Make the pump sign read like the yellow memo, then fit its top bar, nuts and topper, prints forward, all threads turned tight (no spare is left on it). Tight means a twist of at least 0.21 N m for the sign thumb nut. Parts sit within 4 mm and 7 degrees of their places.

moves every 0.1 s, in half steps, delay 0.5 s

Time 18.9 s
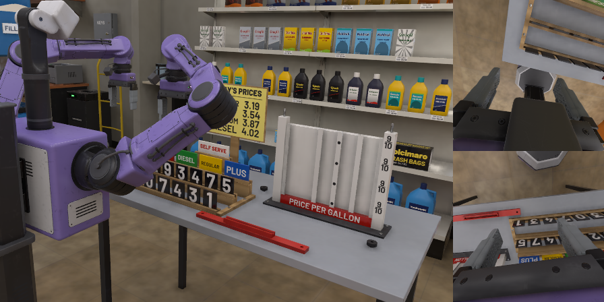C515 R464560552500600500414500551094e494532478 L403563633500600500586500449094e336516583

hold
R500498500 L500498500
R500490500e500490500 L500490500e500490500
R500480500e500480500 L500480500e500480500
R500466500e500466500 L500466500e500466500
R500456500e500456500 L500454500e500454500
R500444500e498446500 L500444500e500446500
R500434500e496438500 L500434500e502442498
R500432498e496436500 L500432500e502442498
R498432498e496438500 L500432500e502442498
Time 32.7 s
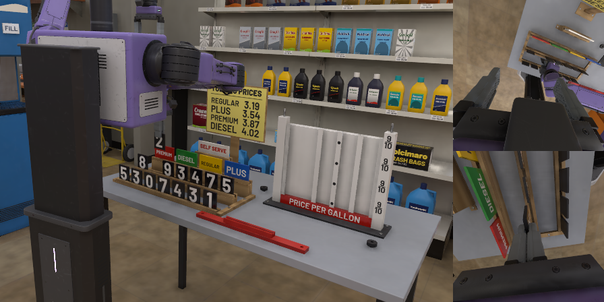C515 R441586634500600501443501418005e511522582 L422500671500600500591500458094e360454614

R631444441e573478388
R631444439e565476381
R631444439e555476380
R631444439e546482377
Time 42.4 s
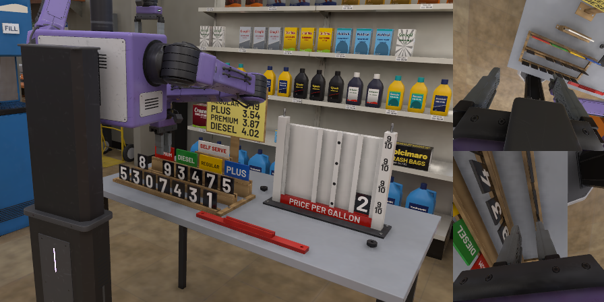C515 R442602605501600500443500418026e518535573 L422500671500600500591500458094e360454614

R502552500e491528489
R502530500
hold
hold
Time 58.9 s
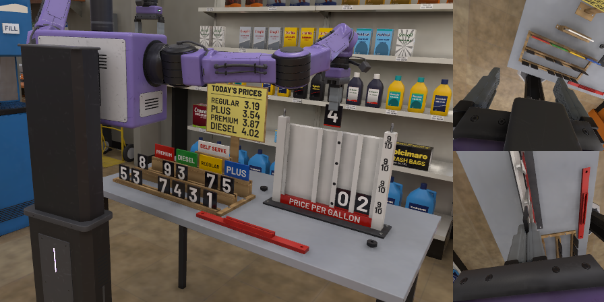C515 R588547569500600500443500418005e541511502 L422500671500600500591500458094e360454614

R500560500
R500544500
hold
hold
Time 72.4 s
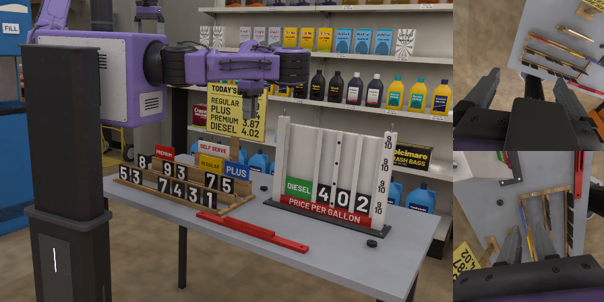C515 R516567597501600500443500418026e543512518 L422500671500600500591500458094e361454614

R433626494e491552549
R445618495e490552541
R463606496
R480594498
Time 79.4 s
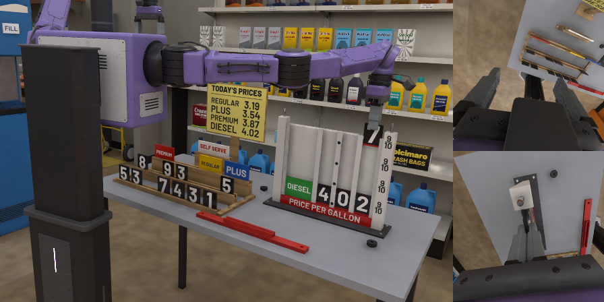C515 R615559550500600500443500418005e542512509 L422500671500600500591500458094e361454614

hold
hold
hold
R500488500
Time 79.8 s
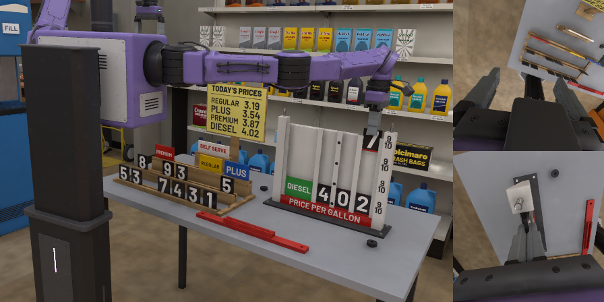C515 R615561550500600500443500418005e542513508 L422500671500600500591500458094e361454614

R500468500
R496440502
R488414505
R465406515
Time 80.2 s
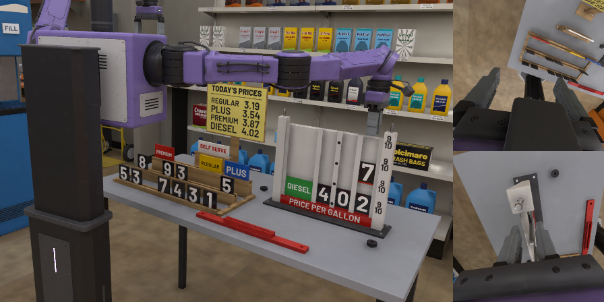C515 R615561550500600500443500418026e542513508 L422500671500600500591500458094e361454614

R430414529
R398434542
R377456552
R365476557
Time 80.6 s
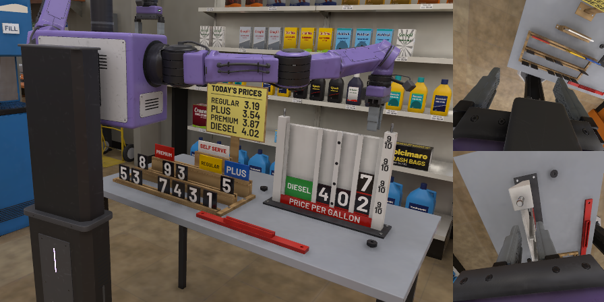C515 R615554550500600500443500418026e542511509 L422500671500600500591500458094e361454614

R361492562
R362506564
R362514568
R362520568
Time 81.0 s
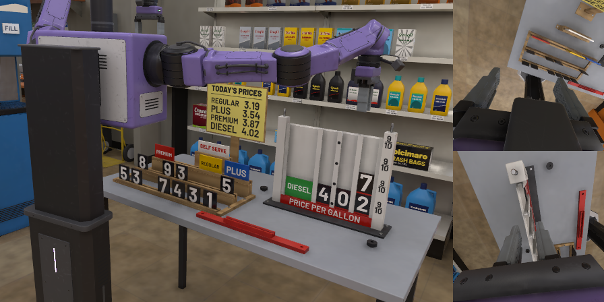C515 R602542556501600500443501418026e541511502 L422500671500600500591500458094e361454614

R362524570
R362528570
R364532570
R364534570
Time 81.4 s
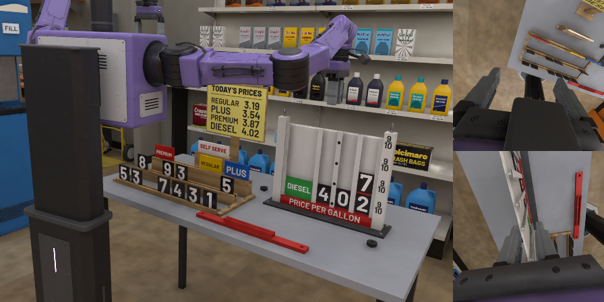C515 R581542565502600500443501418026e539512497 L422500671500600500591500458094e361454614

R366536569
R366536571
R366538571e518498565
R366538571e517500573
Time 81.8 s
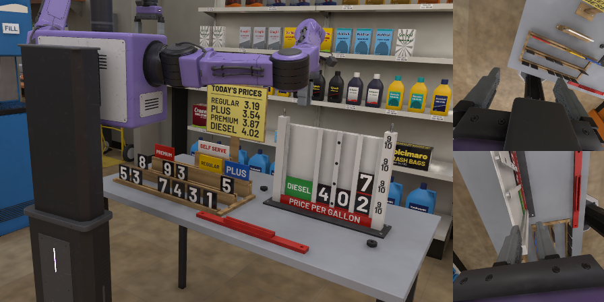C515 R560545576501600500443501418026e539512497 L422500671500600500591500458094e361454614

R366540571e516506583
R368540571
R368542571
R368542569
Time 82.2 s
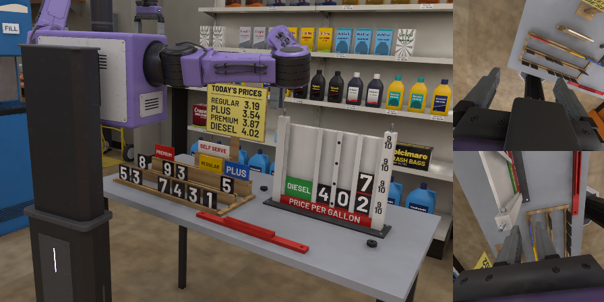C515 R539551587501600500443501418026e541511505 L422500671500600500591500458094e361454614

R368542569
R368542569e488510620
R370542569
R370544567
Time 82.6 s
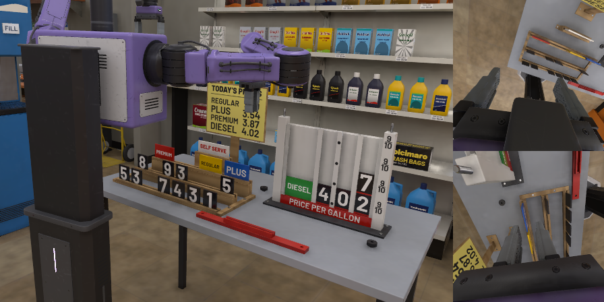C515 R516558599501600500443500418026e543511519 L422500671500600500591500458094e360453614

R370546567
R368546567e448516628
R370548567e438520623
R370548567e429526617 Le502504500
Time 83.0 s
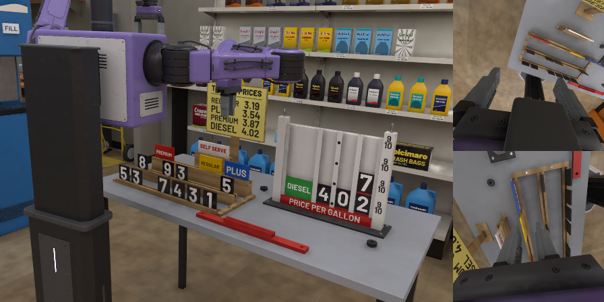C515 R496564610501600500443500418026e542512537 L422500671500600500591500458094e360453614

R370550567e419528612
R370552565e414530603
R370554563e403530598
R369556561e396536589
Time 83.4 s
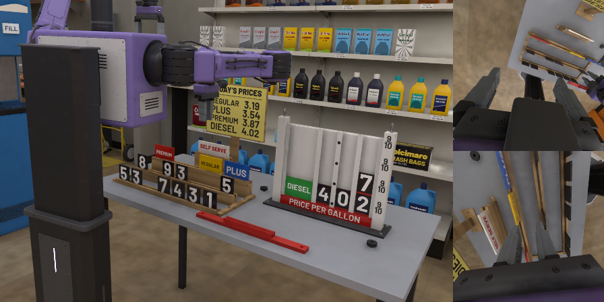C515 R478570619501600500443500418026e534514557 L422500671500600500591500458094e361454614

R371556561e391536579
R371560559e382538572
R373564557e379540560
R377570554e376544548
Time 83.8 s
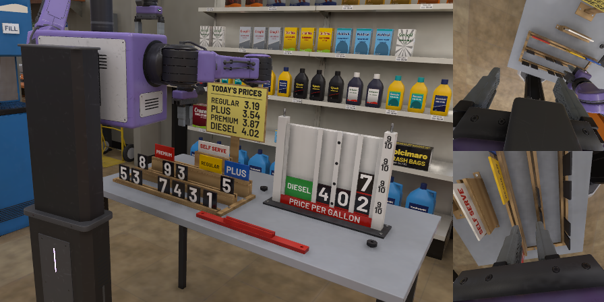C515 R458578629501600499443500418026e521518574 L422500671500600500591500458094e361454614

R382578552e369548539
R398586546e376550526
R421594536e398550510
R450596525e424550499
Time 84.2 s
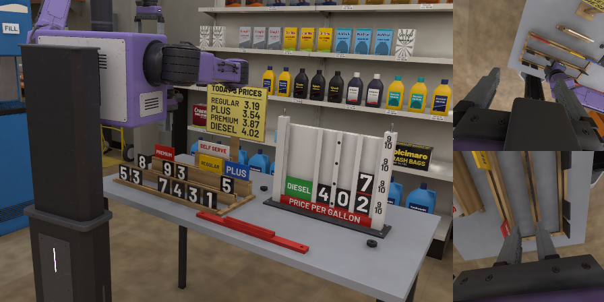C515 R438587638501600499443500418026e503523586 L422500671500600500591500458094e361454614

R475592512e449546493
R493582507e467540491
R500568502e481532490
R500550500
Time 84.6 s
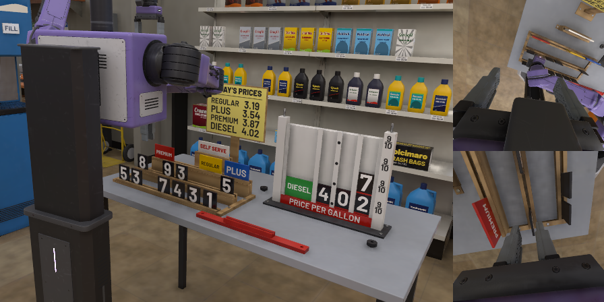C515 R420602646501600499443500418026e483531591 L422500671500600500591500458094e361454614

hold
hold
hold
hold
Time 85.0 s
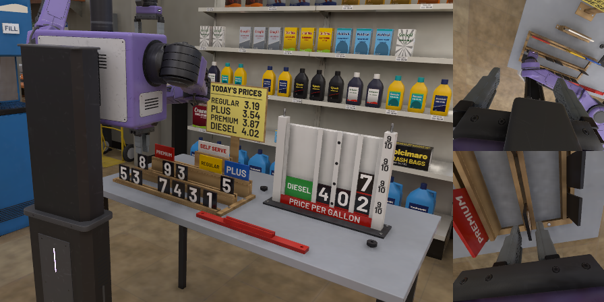C515 R418613647500600500443500418026e476538590 L422500671500600500591500458094e361454614

hold
R502500502
R502500504500500500480
hold
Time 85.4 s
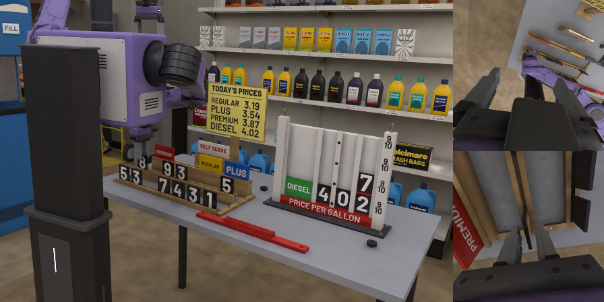C515 R418617647500600500443500418026e475539590 L422500671500600500591500458094e361454614

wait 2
R500496500
R500480500500500500497
R500458500
R502426500e525466510
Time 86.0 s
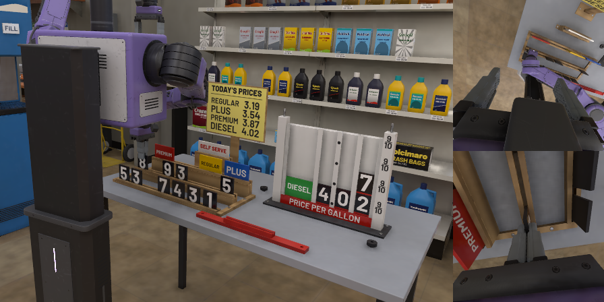C515 R418617648500600500443500418005e475539590 L422500671500600500591500458094e361454614

R508402497500500500506e535456511
R531386491e561448506
R561384484e582442500
R590390475e605444488
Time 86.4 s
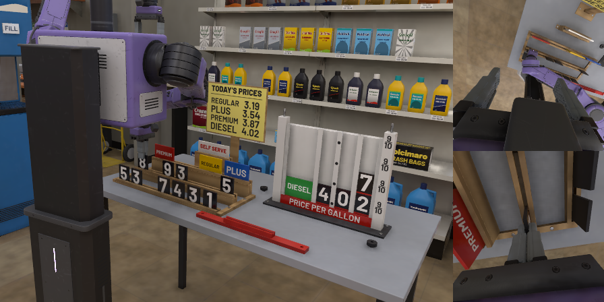C515 R418615648500600500443500418005e475538590 L422500671500600500591500458094e361454614

R610400469e616446475
R619408466e617448464
R625414464e614452455
R629420463e611452445
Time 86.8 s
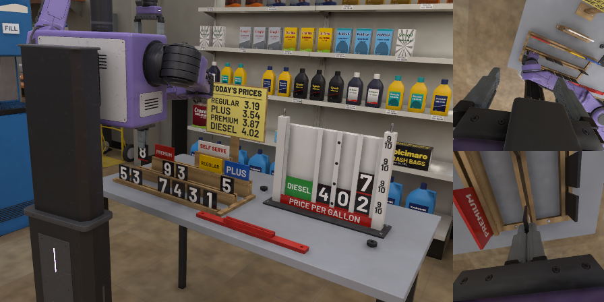C515 R422598647500600501443501418005e484530591 L422500671500600500591500458094e361454614

R631424463e603456440
R633426463e600458430
R633426461e593462425
R633428461e585464419
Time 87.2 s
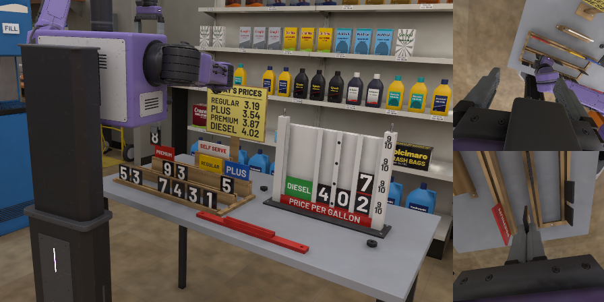C515 R437585643500600501443501418005e502522587 L422500671500600500591500458094e361454614

R633430459e576470418
R632430457
R632432455
R632432453e556472410
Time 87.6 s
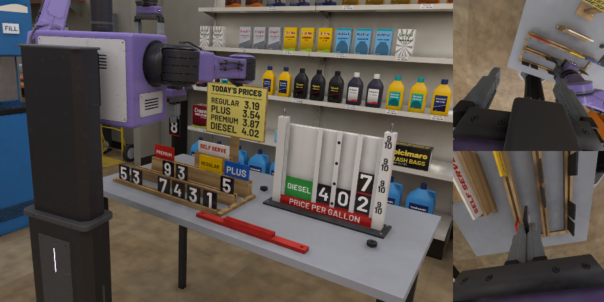C515 R457573638500600501443501418005e519516576 L422500671500600500591500458094e361454614

R632432451e551478405
R631432447e545482403
R631434443e537482406
R631436441e531480407
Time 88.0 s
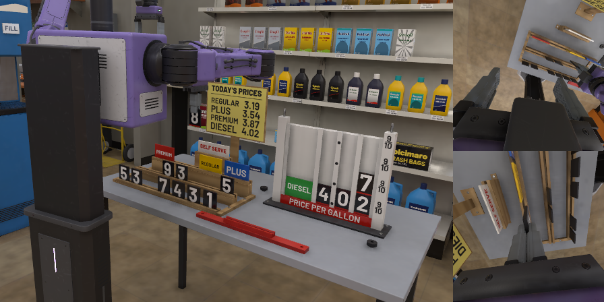C515 R478562631500600501443501418005e531511563 L422500671500600500591500458094e360453614

R629436439e525484409
R628438435e520488414
R626440431e516494414
R626442427
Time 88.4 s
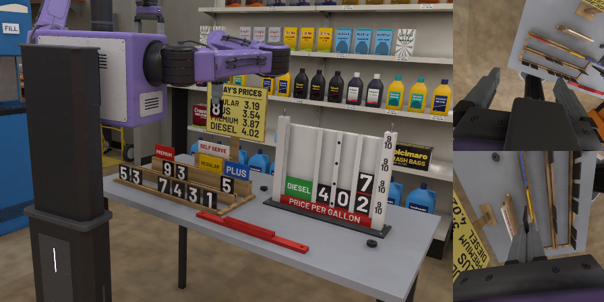C515 R498551624500600501443501418005e538507548 L422500671500600500591500458094e361454614

R625444423
R625446421
R625450417
R625454417
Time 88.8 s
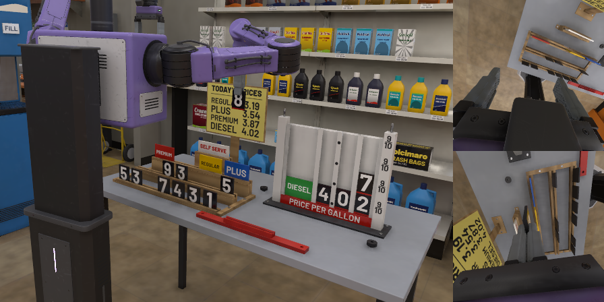C515 R518541615500600501443501418005e542505534 L422500671500600500591500458094e361454614

R626460415
R626468415
R626476413
R626484413
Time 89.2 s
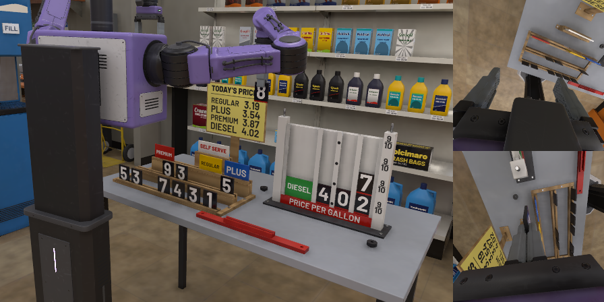C515 R538532603500600501443501418005e543504522 L422500671500600500591500458094e361454614

R626492411
R628506411e500516478
R626518411
R624530411
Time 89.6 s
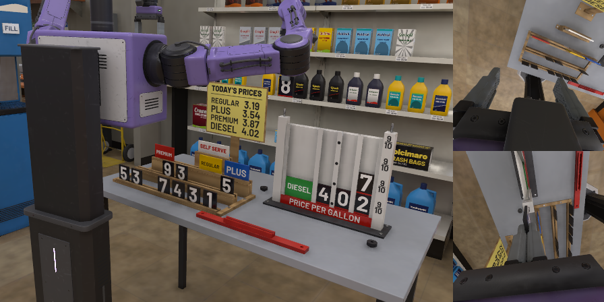C515 R557526590500600501443500418005e542504513 L422500671500600500591500458094e361454614

R620540414
R609552421
R592562435
R564572454
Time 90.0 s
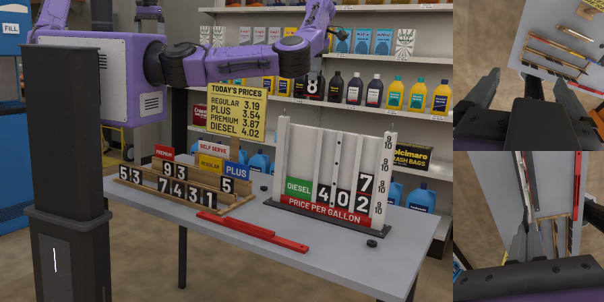C515 R577525577500600501443500418005e542506509 L422500671500600500591500458094e360454614

R538576474
R517572488
R506560495
R502540498
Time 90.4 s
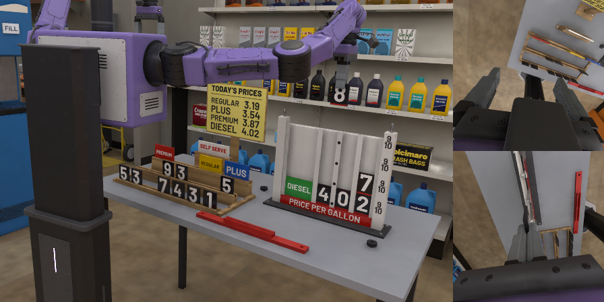C515 R597532563499600500443500418005e542508508 L422500671500600500591500458094e360454614

hold
hold
hold
hold
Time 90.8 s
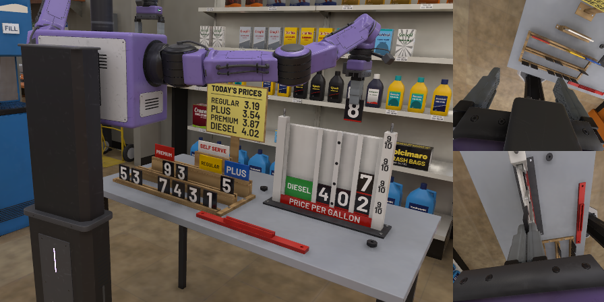C515 R602543560500600500443500418005e542510505 L422500671500600500591500458094e361454614

R498504500
R496510498
R496520498
R498530498
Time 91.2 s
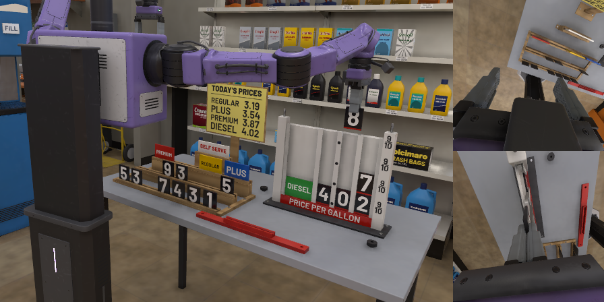C515 R602546560500600500443500418005e541511504 L422500671500600500591500458094e361454614

R500544498
R500556500
R500562500
R500560500
R500542500
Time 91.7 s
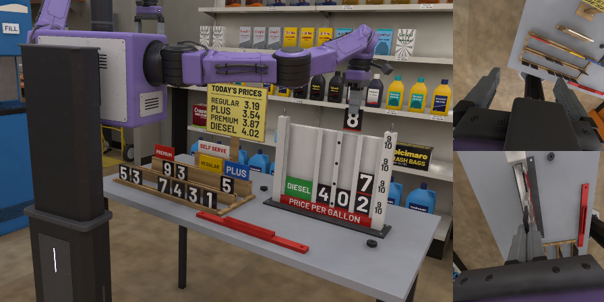C515 R602548559500600500443500418005e541511503 L422500671500600500591500458094e361454614

hold
hold
hold
hold
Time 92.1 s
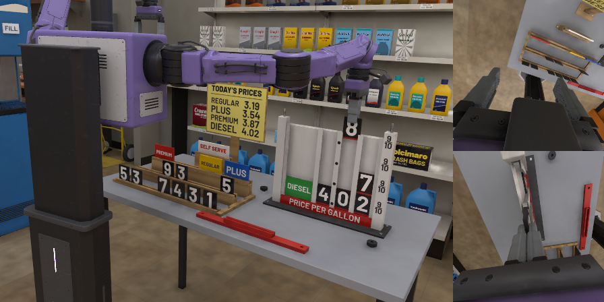C515 R602558559500600500443500418005e541513502 L422500671500600500591500458094e361454614

R500500500500500500521
hold
hold
hold
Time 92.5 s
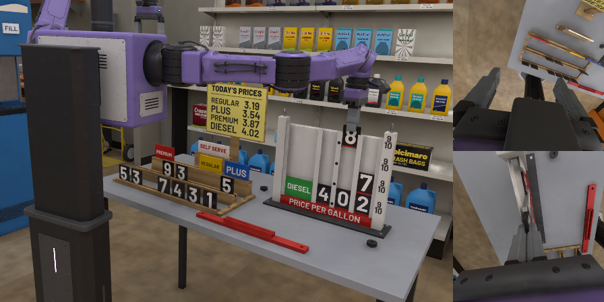C515 R602561559500600500443500418005e541513502 L422500671500600500591500458094e361454614

R498496500
R498478500
R496454500
R480428502
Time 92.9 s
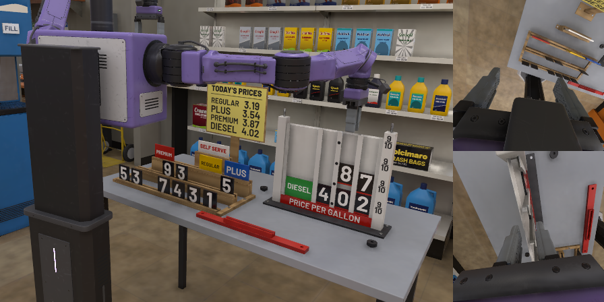C515 R602561559500600500443500418026e541513502 L422500671500600500591500458094e361454614

R456414502
R420424506
R389446511
R367484517
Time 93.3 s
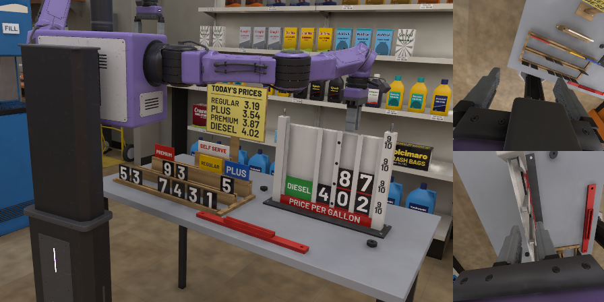C515 R602559559500600500443500418026e541513502 L422500671500600500591500458094e361454614

R357516522
R356542526e477502450 Le500500500
R356556528
R358566530
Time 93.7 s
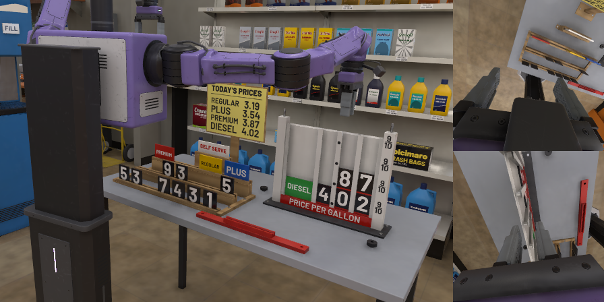C515 R589546561501600501443501418026e539512497 L422500671500600500591500458094e361454614

R360570530
R362572530
R362574530
R362574530
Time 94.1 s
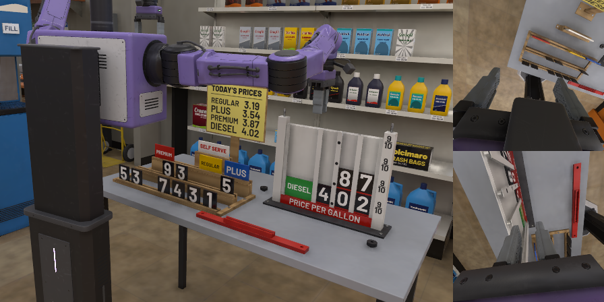C515 R570551564501600500443501418026e536513489 L422500671500600500591500458094e361454614

R364576529
R364576527
R366576527
R366576525
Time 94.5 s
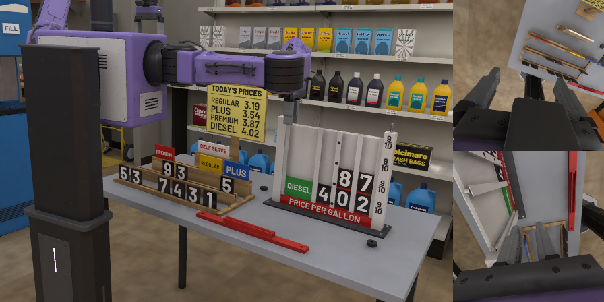C515 R549561568501600500443501418026e534513486 L422500671500600500591500458094e361454614

R368578523
R367578521
R367580519
R369582515
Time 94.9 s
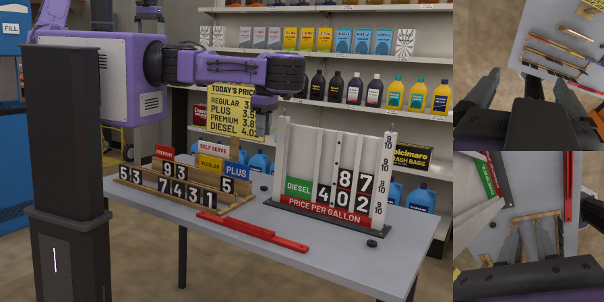C515 R525575573501600500443500418026e536514490 L422500671500600500591500458094e361454614

R370584511e519542609
R376588502
R381592498
R399596494
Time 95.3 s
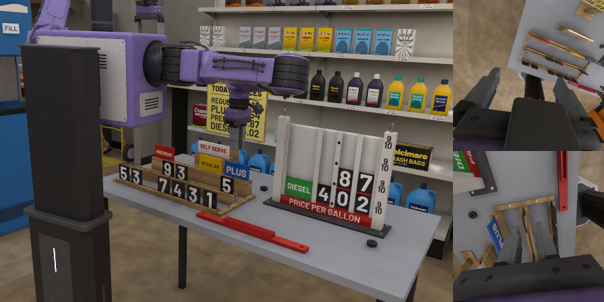C515 R507586576501600500443500418026e541516501 L422500671500600500591500458094e361454614

R421598494
R449596495e485556554
R474588497e485548534
R492574499e489538513
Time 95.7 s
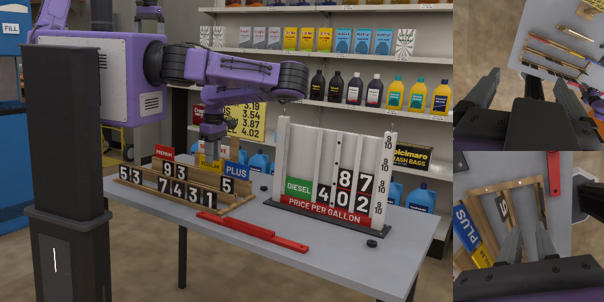C515 R485602577501600500443500418026e543523518 L422500671500600500591500458094e361453614

R498560498
R500538500
hold
hold
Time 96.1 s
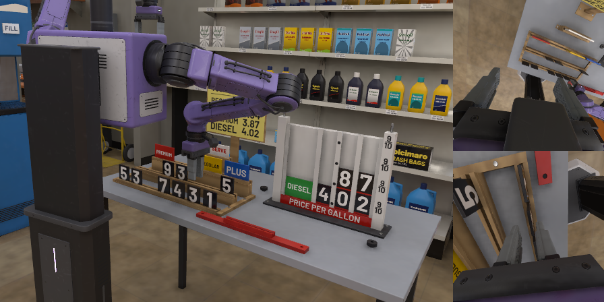C515 R477615576500600500443500418026e541532530 L422500671500600500591500458094e361453614

hold
hold
R502500500500498500480
hold
